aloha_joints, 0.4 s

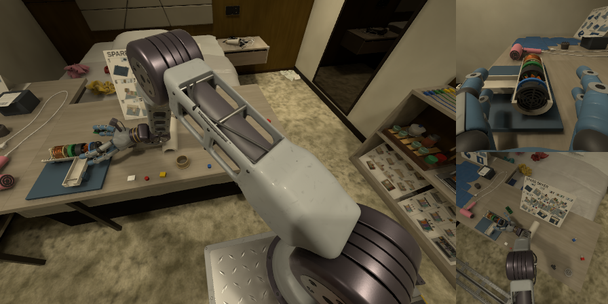R joints -33 66 85 118 69 -64, 813 589 76, 2 99 -11, 100 -2 0, 126, tips 19 -72 147, 18 74 147, -18 73 147, -18 -73 147. Torso joints 394. Base. Camera 292 175 559, 62 -12 -78, -20 -98 0
[-0.578, 1.147, 1.484, 2.056, 1.196, -1.126, 1.00, 0.019, -0.072, 0.147, 0.018, 0.074, 0.147, -0.018, 0.073, 0.147, -0.018, -0.073, 0.147, 0.394, 0.000, 0.000, 0.000]

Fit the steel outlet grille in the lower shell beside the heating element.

[-0.504, 1.000, 1.637, 1.887, 1.126, -1.260, 0.80, 0.019, -0.057, 0.147, 0.018, 0.058, 0.147, -0.018, 0.057, 0.147, -0.018, -0.058, 0.147, 0.394, 0.000, 0.000, 0.000]
